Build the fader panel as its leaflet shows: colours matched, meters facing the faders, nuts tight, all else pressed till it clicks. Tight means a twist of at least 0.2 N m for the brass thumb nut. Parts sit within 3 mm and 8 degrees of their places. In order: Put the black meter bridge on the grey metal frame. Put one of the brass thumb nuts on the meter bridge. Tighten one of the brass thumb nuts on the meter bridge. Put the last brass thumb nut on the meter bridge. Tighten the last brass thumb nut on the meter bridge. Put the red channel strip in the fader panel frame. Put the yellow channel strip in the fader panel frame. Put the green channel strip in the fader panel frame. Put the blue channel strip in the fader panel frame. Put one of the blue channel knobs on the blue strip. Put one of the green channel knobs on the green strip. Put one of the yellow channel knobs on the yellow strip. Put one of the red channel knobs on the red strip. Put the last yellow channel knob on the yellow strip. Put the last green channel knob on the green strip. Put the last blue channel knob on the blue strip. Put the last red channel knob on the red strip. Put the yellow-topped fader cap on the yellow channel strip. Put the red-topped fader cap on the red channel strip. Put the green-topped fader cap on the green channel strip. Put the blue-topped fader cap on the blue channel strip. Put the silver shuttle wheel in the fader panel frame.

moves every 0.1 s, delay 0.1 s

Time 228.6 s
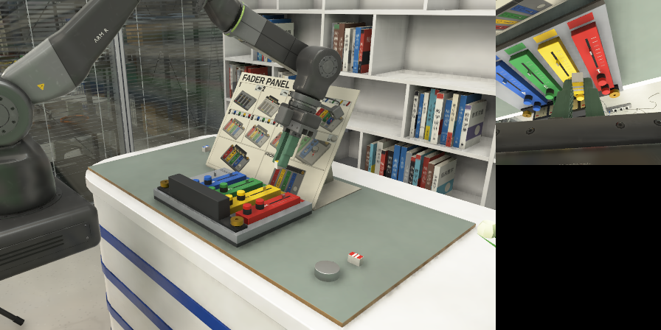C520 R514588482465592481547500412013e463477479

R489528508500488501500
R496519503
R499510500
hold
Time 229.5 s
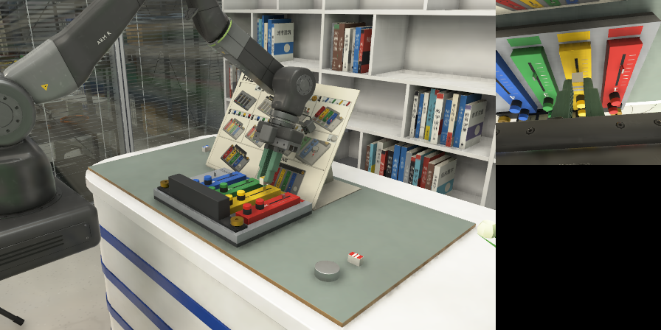C520 R508599487469591473565500424013e463481486

R498504499
R499505500
R499505500
R499505500
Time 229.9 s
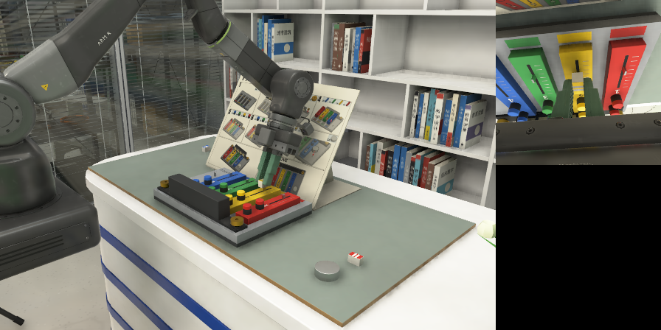C520 R508601487470591473565499424013e463481486

R499507500
R499506500
R499505500
R499505500501500500500
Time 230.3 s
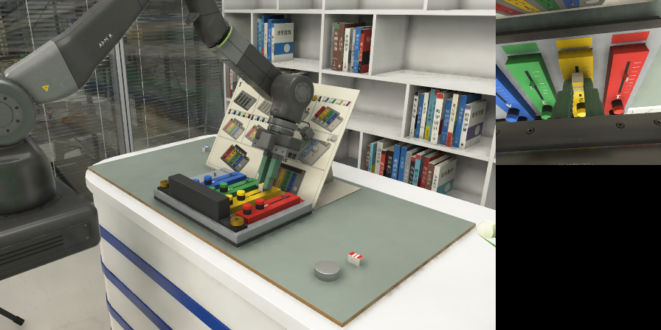C520 R508603487470591473565499424013e464483487

R498504500
hold
hold
R498502500
R498500500500500500514
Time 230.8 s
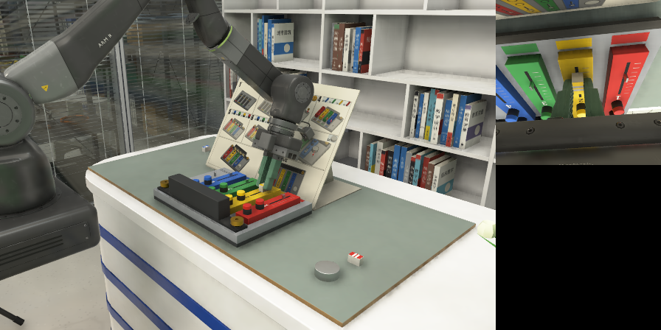C520 R508604487470592473565500424013e464483487

R498500500500500500509
hold
hold
hold
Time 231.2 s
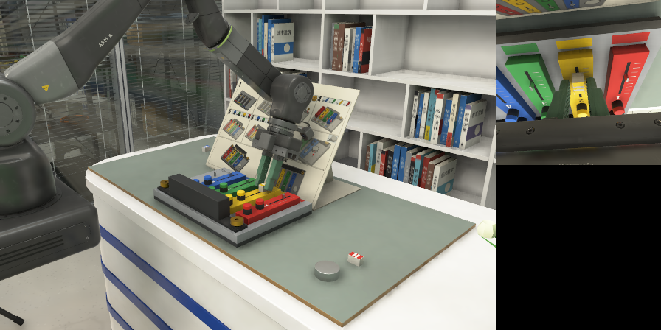C520 R508604487470592473565499424027e464483487

hold
R499497500
R499490500
R499482499
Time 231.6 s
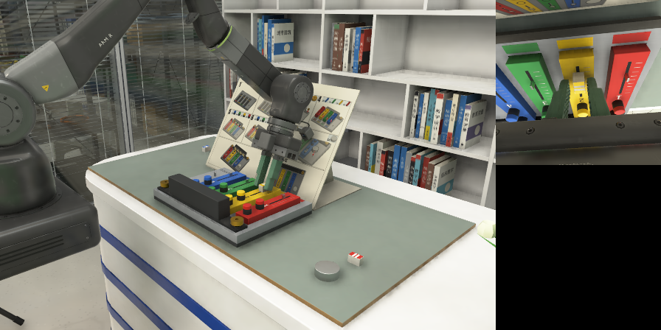C520 R507603487470591473565500424022e464483487

R495475494501505499500
R493474486502512498500
R509486470503522495500
R528502456504532492508
